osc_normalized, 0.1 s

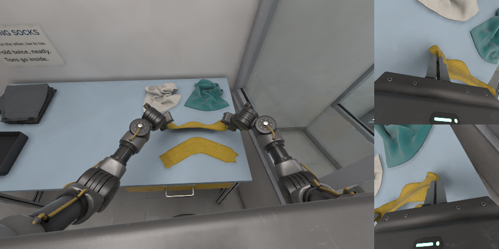R 600 -265 887, 50 8 -86, -35 -89 -29, 2. L 634 54 887, 48 -14 -87, 26 -92 29, 4. Base. Head -6 56. Camera 121 -7 1624, 55 -6 -83, -10 -99 0

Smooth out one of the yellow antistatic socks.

[-0.026, -0.006, 0.058, 0.036, -0.024, 0.040, 0.94, -0.029, 0.009, 0.058, -0.043, -0.029, -0.033, 1.00, 0.000, 0.000, 0.000, 0.000, 0.000]
